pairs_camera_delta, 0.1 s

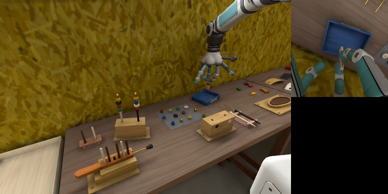R 352 -99 794, 7 89 46, -100 6 4, 153, tips 0 -124 123, 12 -4 147, 69 95 129, -7 9 147, -37 -12 146. Base. Camera 424, -7 -88 -46

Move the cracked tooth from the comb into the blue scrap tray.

position x=+5 y=+6 z=+9 rotation rx=+0.3 ry=+0.1 rz=-0.1 grip=-3 thumb thumb_x=+0 thumb_y=+0 thumb_z=+0 index index_x=-4 index_y=+3 index_z=-3 middle middle_x=+0 middle_y=+0 middle_z=+0 ring ring_x=+4 ring_y=-4 ring_z=-3 little little_x=+0 little_y=+0 little_z=+0 | base forward=+0 left=+0 turn_left=+0.0
